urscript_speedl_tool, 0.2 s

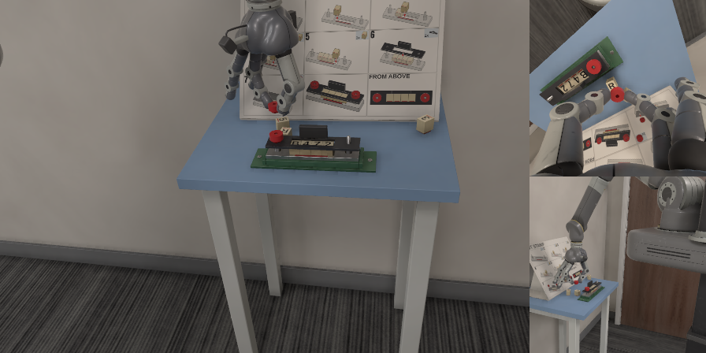R -22 382 795, 0 100 1, -65 -1 76, 21, tips 0 -24 175, 30 101 174, 0 20 178, -30 101 174. Base. Camera 477, -6 57 82, 99 11 0

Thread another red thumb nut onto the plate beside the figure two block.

speedl(in_tool([-0.066, -0.227, -0.010, 0.03, 0.02, 0.37]), a=5)
rq_move(244)
set_thumb([0.000, -0.005, 0.005])
set_index([0.000, 0.006, -0.005])
set_middle([0.000, 0.009, 0.005])
set_ring([0.000, 0.000, 0.000])
set_base([0.000, 0.000, 0.00])
